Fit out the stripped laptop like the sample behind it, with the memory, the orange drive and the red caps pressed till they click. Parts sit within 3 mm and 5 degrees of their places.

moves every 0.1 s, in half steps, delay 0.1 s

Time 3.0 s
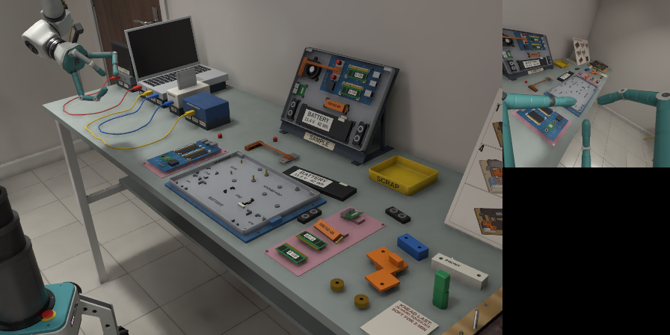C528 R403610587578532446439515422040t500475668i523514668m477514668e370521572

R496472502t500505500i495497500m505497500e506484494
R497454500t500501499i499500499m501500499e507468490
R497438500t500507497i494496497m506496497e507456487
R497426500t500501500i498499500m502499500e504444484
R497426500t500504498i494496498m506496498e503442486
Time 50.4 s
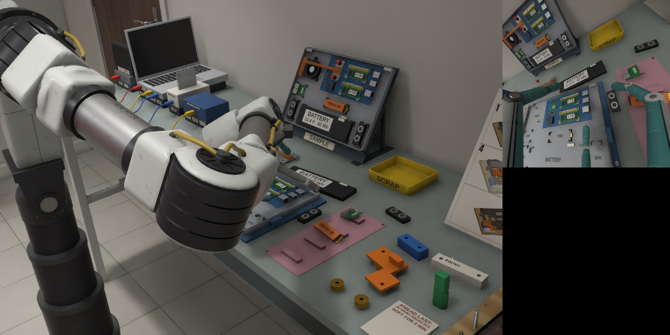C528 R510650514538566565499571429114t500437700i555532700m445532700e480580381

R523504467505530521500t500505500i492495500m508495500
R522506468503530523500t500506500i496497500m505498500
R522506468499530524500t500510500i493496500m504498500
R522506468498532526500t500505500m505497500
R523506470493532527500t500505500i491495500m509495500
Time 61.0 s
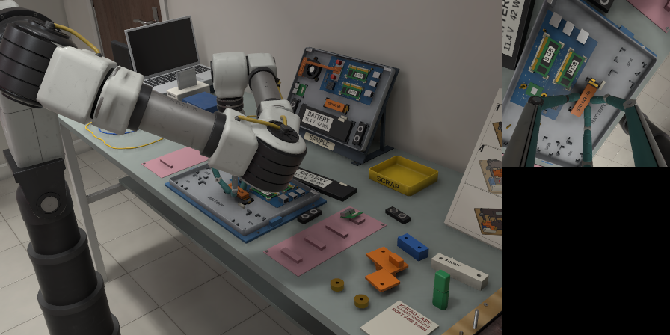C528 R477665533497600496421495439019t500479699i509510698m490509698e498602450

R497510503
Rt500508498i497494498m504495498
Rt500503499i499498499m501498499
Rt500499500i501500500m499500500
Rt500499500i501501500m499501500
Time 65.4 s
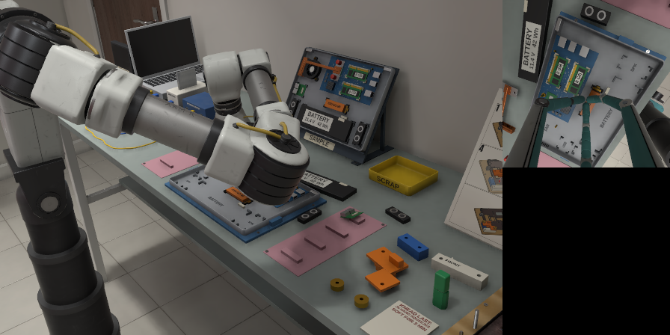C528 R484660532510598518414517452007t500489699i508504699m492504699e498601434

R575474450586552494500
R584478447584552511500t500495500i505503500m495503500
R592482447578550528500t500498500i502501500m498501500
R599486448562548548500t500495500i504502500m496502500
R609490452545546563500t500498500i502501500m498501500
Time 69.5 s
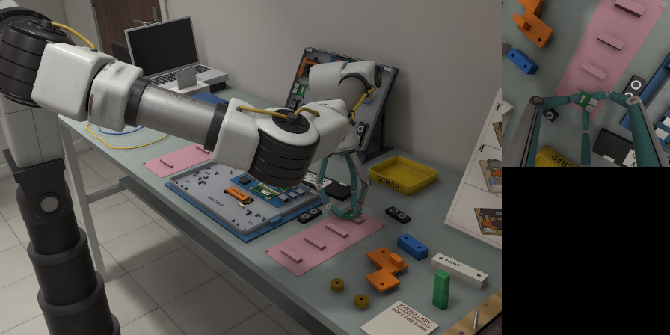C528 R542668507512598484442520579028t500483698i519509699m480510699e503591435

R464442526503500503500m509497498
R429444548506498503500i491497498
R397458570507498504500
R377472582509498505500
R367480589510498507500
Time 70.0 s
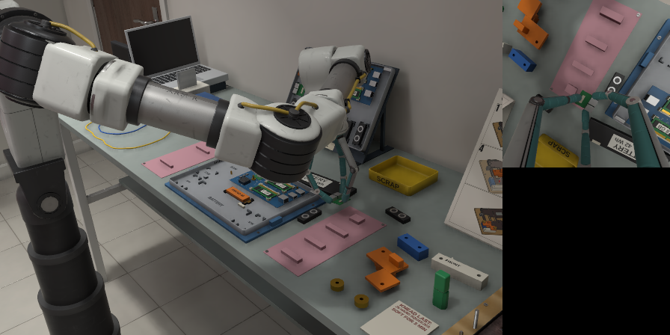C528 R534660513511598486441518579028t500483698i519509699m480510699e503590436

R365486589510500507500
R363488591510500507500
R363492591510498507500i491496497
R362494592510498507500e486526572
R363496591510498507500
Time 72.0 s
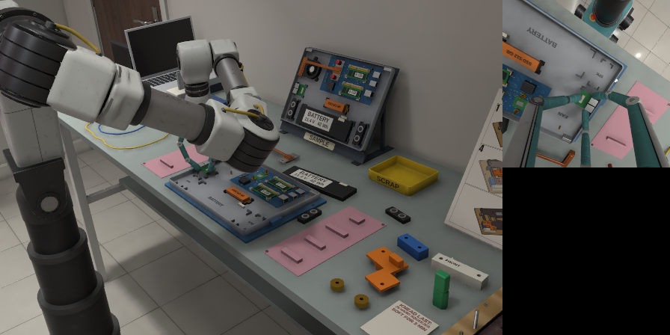C528 R457663566498600506438494578028t500482698i519509699m480510699e488608480

R493516504
R494518503496500499500
Ri491497497m509497497
R497508500t500502499i493498498m507498498
Rt500501500i498499500m502499500
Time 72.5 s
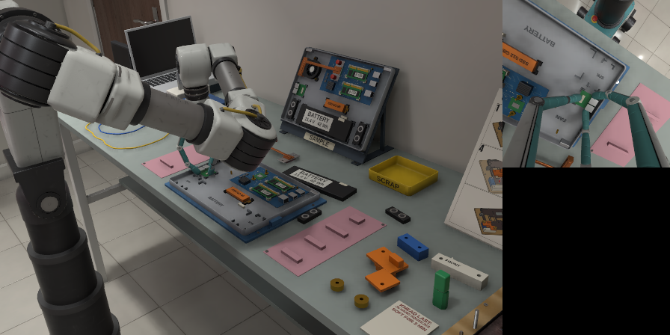C528 R457666566499600503438497578027t500483698i519509699m480510699e487609481

Rt500499500i501500500m499500500
Rt500499500i501501500m499501500
Rt500497500i502502500m498502500
Rt500497500m498503500
Rt500496500i505503500m496504500
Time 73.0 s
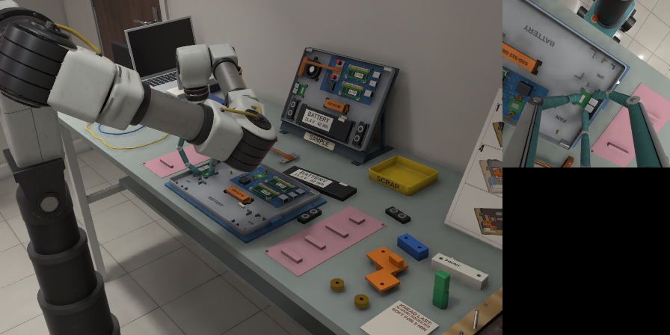C528 R457666566499600503438497578031t500480698i520509699m478510699e487609481

Rt500497500i505503500
Ri506504501m496504501
Ri506503501m497504501
hold
Ri507503502m501500500
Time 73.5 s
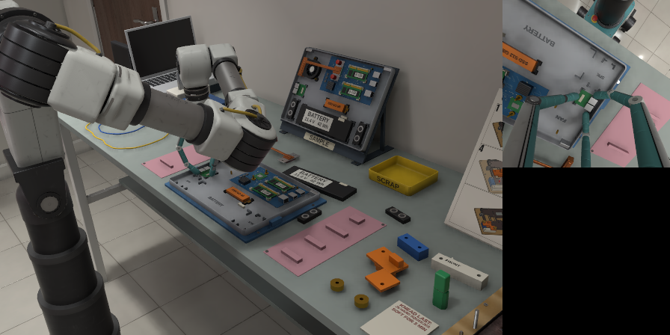C528 R457666566499600503438497578038t500477699i522511699m474514700e487609481

Ri507504502m503498500
hold
Ri508504502m502498500
hold
Ri508504502
R497496500i509504502
R503480497504500498500m502499499
R511464491514500500500t500496500i511506502m500500499
R542456474538498501500t500495501m499502500
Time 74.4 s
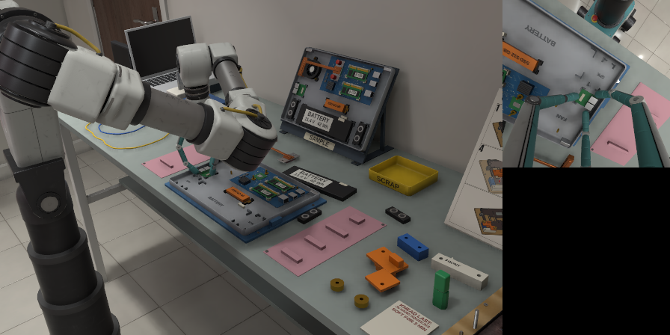C528 R457665566499600504438497578040t500477699i527514700m477512699e487608481

R575458456565498501500t500495501i499501500m497503501
R603462438583496500500t500496501i496499499m497503501
R617464430592496497500t500496500m497502500
R624466428586498485500t500496500i499500499m497502500
R631468429572502472500
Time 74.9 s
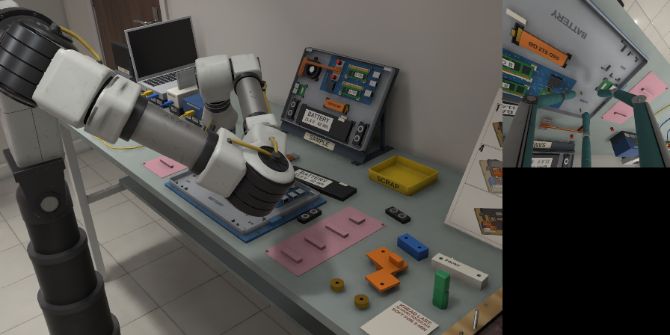C528 R476657559500585552436460566051t500468699i529516700m472516700e492611435

R633474434546508452500t500496500i503502500m496502500
R632480441521514437500t500498500i502501500m498501500e482468389
R630490445494518434500t500495500i504503500m496502500
R632496449473520438500t500498500i502501500m498501500
R636504450455516460500t500495500i504503500m495503500
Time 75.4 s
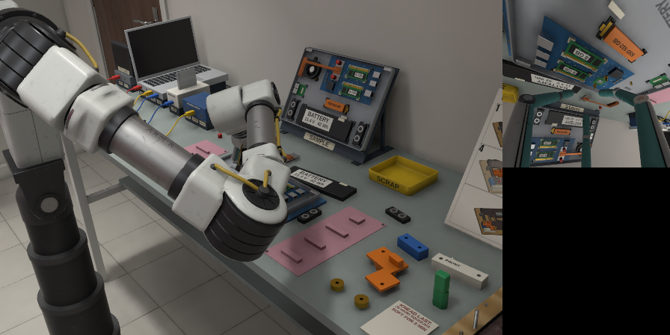C528 R504653547533571562428476565061t500463699i532519700m468518700e489607414

R638508455443512484500t500498500i502501500m498501500
R639514456434506514500t500495500i504503500m496503500
R634516462429502540500t500498500i502501500m498501500
R624516466430498555500t500496500i504502500m496502500
R610516472436496561500t500499500i501500500m499501500
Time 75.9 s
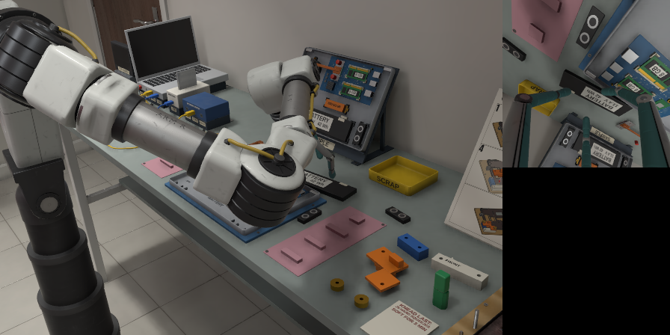C528 R529657537532590530431500572070t500458699i536521700m464521700e496601424

R587518478447496555500t500497500i503502500m497502500
R565524482460498542500i502501500
R539522488475500526500
R520516491486500512500
hold
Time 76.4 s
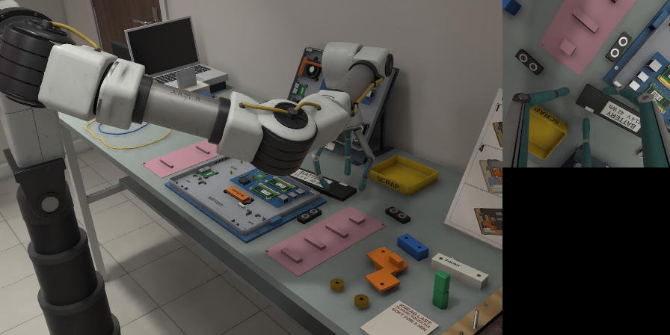C528 R543662531501600502429499571077t500455699i539522700m461523700e503593448

hold
R497498500
hold
R496496502500500500500
R497498500
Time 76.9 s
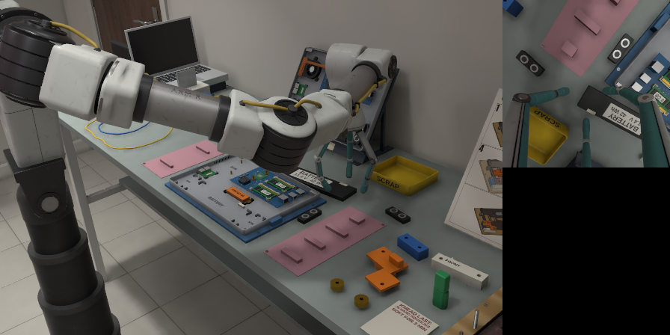C528 R543663531500600500429500571077t500455699i539522700m461523700e503593450

R497502500
R499514501
R499526501
R497532500
R497528500t500504500i496498500m503498500
R497518500t500505500m504497500
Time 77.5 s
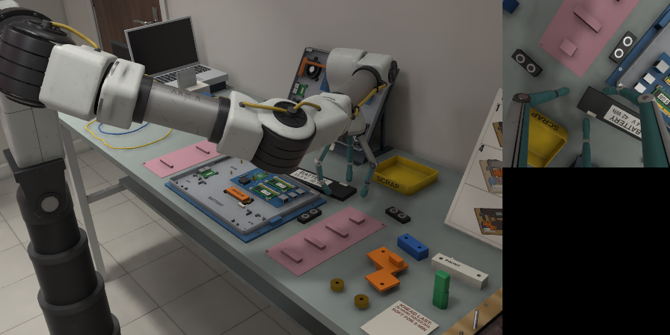C528 R543666531500600500429500571077t500455699i539522700m461523700e502594451

R497508500500502500500t500505500i495498500m504497500
Rt500505500i495497500m505497500
Rt500505500m505498500
Rt500502499i497498499m503498499
Rt500508498i488493497m512493497
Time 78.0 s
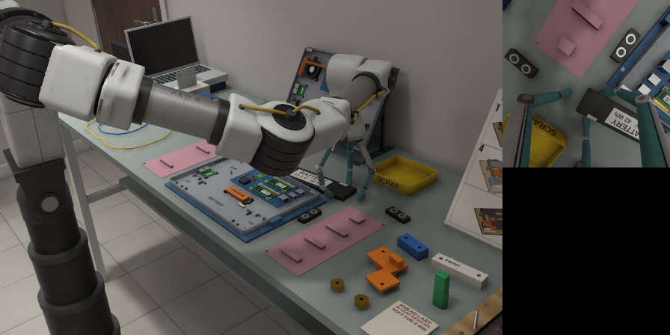C528 R543669531500600500430500571062t500464699i533519700m467519700e502595451

Rt500516496i476487494m523487494
Rt500522495i469483491m531484491
Rt500493503i499503501m502504501
Rt500485504i499507501
Rt500484504i499508501m502508501
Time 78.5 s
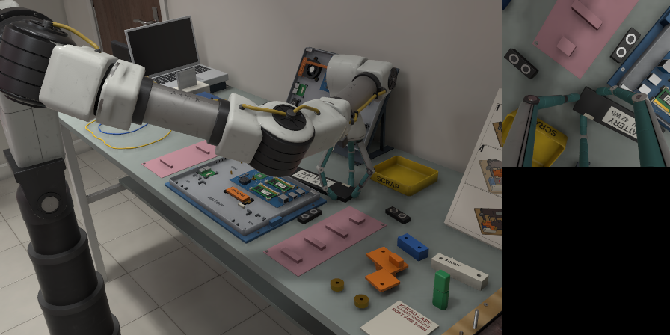C528 R543669531500600500430500571047t500477697i532512699m468512699e502595451

Rt500496500i497506500m503505500
Rt500501500i496503500m504503500
R499498504
R503498517t500501500i495500499m505500499
R508498530
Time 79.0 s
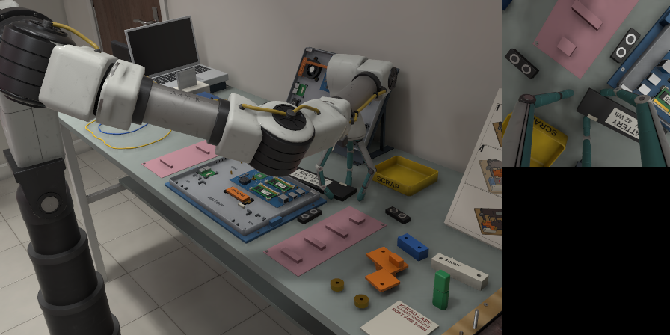C528 R543669531500600500430500571062t500464700i533520700m467520700e502595451

R512498539i494499499m505499499
R511498538t500495500i498502499m501501499
R508498527t500490500i503505499m495503499
Ri504506499m494503499
Ri504504500m494502500
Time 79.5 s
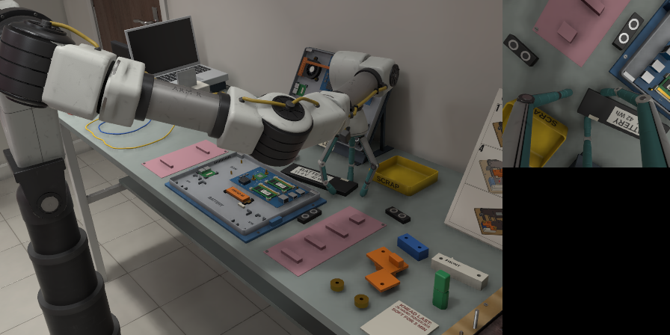C528 R546669536500600500430500571068t500460700i534521699m467522699e502594458

Ri503501500m497500500
Ri502498501m498499501
R497492500500498500500
R496478502500490500500
R496466504500476500500t500499500
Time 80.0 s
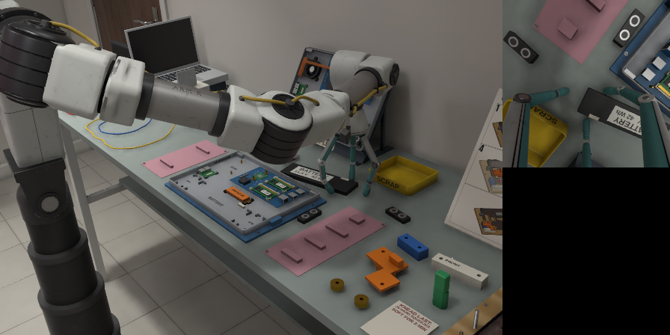C528 R546668537500600500429500570078t500455700i539523700m460523700e502593459

R493468507500452500500
R490476510500428500500i501500500
R489486512500412500500
R488492513500402500500t500499500m499500500
R486494514500400500500i501501500
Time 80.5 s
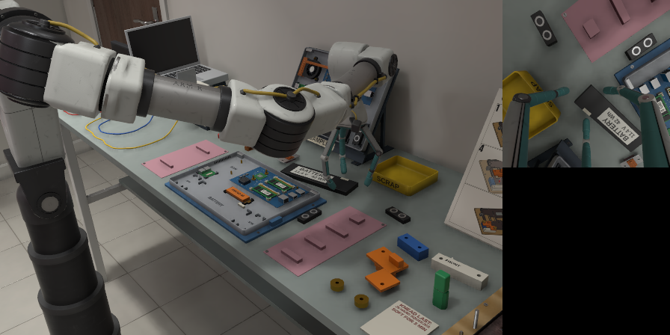C528 R545665539500600500408500539079t500454700i540523700m460523700e503591459

R486496514500398500500t500499500
R486496514500398500500
R486496514501398501500t500499500m499501500
R486496514501398501500
R486496514501398501500t500499500i501501500m499501500
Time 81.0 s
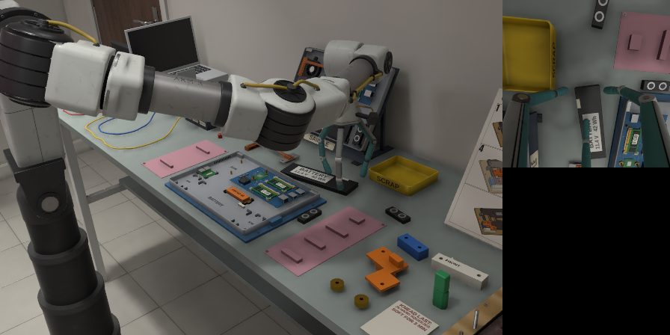C528 R543664541500600500404500472081t500453700i541523700m459523700e504589461

R486496514500398500500
R486494514500398500500
R488494513500398500500
R488496513500398500500t500499500i501500500m499501500
R488496513500398500500
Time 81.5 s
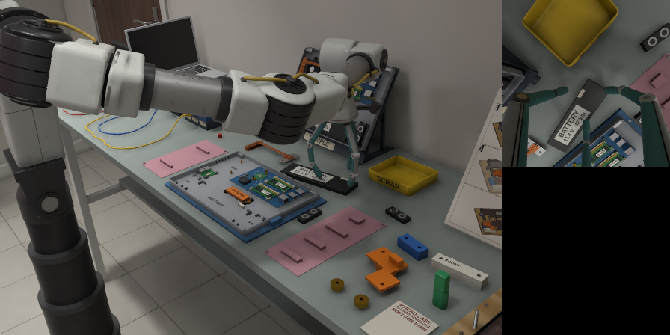C528 R541664544500600500450500414083t500452700i541524700m459524700e504586463

R488496513500398500500t500498500i502501500m498501500
R486494514501398501500
R486496514501398501500
R486496514501398501500
R488496513500398500500t500499500m499500500
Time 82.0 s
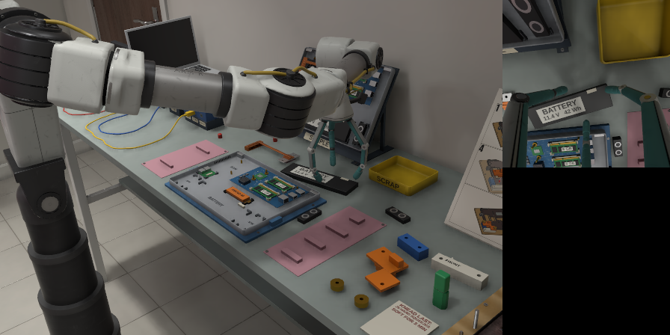C528 R539663547500600500516500401086t500450700i543525700m457525700e504585464

R485496513500398500500
R486494514500398500500t500499500i501501500
R486496514500398500500
R486496514500398500500t500499500i501501500m499501500
R488496513501398501500
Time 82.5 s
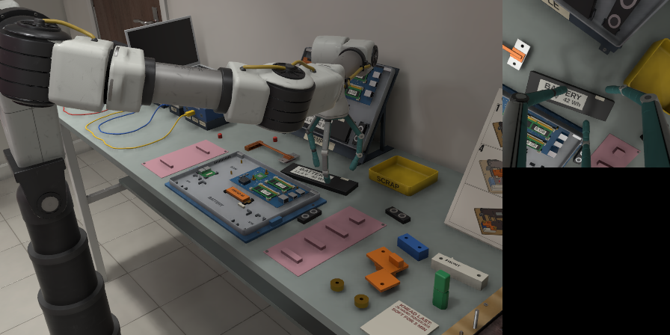C528 R537663549500600500570500429088t500449700i544526700m456525700e504583466

R488496513501398501500t500499500i501500500m499501500
R488496513501398501500
R486496514500398500500t500499500m499501500
R486496514500398500500i501501500
R486494514500398500500t500499500m499501500
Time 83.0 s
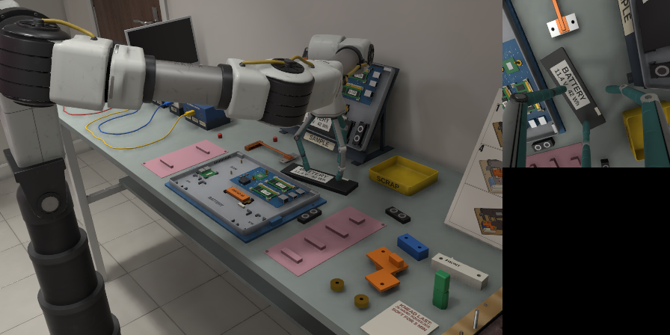C528 R535663552500600500600500496091t500448700i545526700m455526700e504581468

R486494514500398500500i501501500m499500500e496502513
R486496514500400500500t500499500i501501500m499500500
R486496512500402500500
R487496510500412500500i501500500
R490496507500438500500
